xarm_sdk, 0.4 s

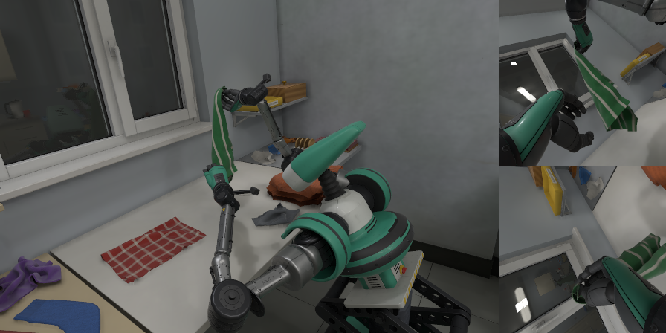R 680 -52 1303, 92 10 38, 37 -54 -76, 0, tips 15 49 121, 23 58 126, 4 50 124, -13 49 121, -28 51 109. L 580 135 1004, 72 -48 -50, -41 29 -87, 38, tips 15 -21 124, 21 -73 125, 4 -74 125, -13 -74 121, -28 -76 109. Base. Camera -211 880 1442, 60 -72 -35, -78 -62 -9
right.set_servo_cartesian([679.6, -52.0, 1303.2, -63.5, -32.1, -98.8])
right.set_gripper_position(0)
right.move_thumb(14.8, 49.3, 120.8)
right.move_index(23.2, 58.3, 126.2)
right.move_middle(4.1, 50.2, 123.6)
right.move_ring(-12.9, 49.1, 121.4)
right.move_little(-27.8, 50.9, 109.4)
left.set_servo_cartesian([580.0, 134.7, 1004.4, -120.0, 0.7, -124.2])
left.set_gripper_position(333)
left.move_thumb(15.1, -20.7, 124.1)
left.move_index(20.9, -73.2, 125.0)
left.move_middle(4.0, -73.6, 125.2)
left.move_ring(-12.8, -74.2, 121.4)
left.move_little(-27.7, -76.3, 109.4)
base.move(0.0, 0.0, 0.0)

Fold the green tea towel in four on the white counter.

right.set_servo_cartesian([679.4, -51.8, 1302.0, -63.3, -30.3, -99.4])
right.move_thumb(18.2, 68.0, 110.9)
right.move_index(20.0, 39.1, 118.3)
right.move_middle(4.5, 46.2, 121.5)
right.move_ring(-12.9, 49.0, 121.3)
left.set_servo_cartesian([580.0, 134.6, 1003.5, -120.1, 0.6, -124.2])
left.move_thumb(15.1, -20.6, 124.1)
left.move_index(21.0, -72.5, 125.0)
left.move_middle(4.0, -73.4, 125.2)
left.move_ring(-12.8, -74.9, 121.3)
left.move_little(-27.7, -76.2, 109.4)
base.move(-0.1, 0.1, 0.0)
